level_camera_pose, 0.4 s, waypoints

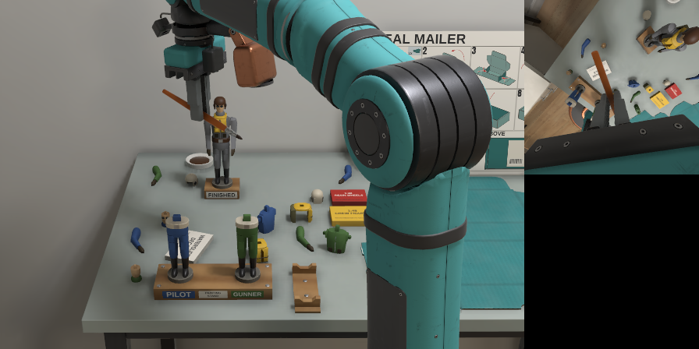R -105 472 1131, 4 100 -4, 51 1 86, 10. Base. Camera 718, 0 46 89, 100 0 0
R474618533504600496551501586010 B500500500

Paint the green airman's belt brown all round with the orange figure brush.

R481637514508599493566500575000
